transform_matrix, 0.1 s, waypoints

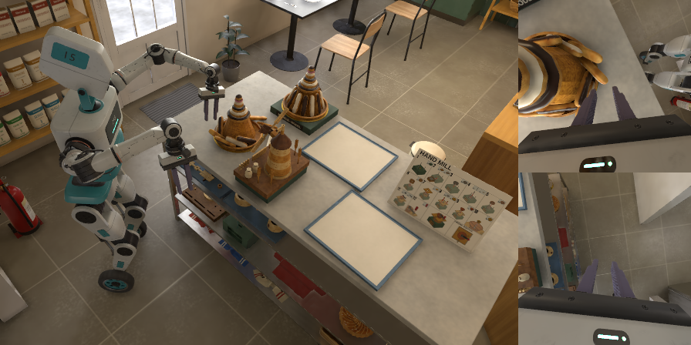R 503 -365 314, 13 -22 -97, -87 -50 0, 32. L 538 297 123, -6 -22 -97, -89 -42 15, 38. Base. Camera 729 -1347 1469, 4 68 -73, 100 0 5
right matrix: 0.482 -0.867 0.129 0.503 -0.838 -0.499 -0.222 -0.365 0.257 -0.001 -0.966 0.314; gripper: 0.032
left matrix: 0.446 -0.893 -0.059 0.538 -0.878 -0.423 -0.224 0.297 0.175 0.152 -0.973 0.123; gripper: 0.038
base: 0.000 0.000 0.000

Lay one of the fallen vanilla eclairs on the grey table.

right matrix: 0.482 -0.867 0.129 0.503 -0.838 -0.499 -0.221 -0.364 0.256 -0.001 -0.967 0.314
left matrix: 0.679 -0.733 0.026 0.542 -0.690 -0.651 -0.316 0.291 0.249 0.196 -0.948 0.125
